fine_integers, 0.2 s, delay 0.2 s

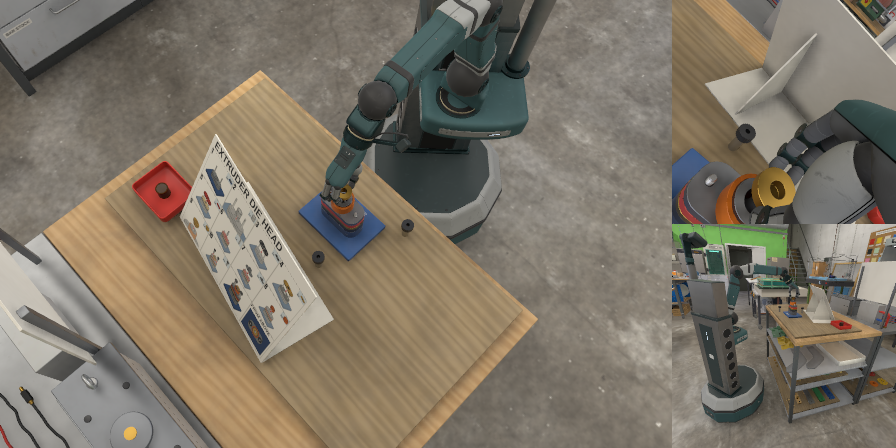R 498 -337 982, 3 3 -100, 74 -67 0, 31, tips 16 22 124, 22 68 125, 4 68 125. Base. Camera 1072 -354 2137, -39 0 -92, -3 100 1
49848,-33709,98169,-28580,-12654,-545,3075,1574,2235,12435,2182,6829,12532,379,6790,12481,0,0,0

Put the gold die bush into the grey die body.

49863,-33698,97390,-28575,-12662,-566,1585,1814,4240,11932,2086,5458,12139,408,6221,12288,-1,0,1
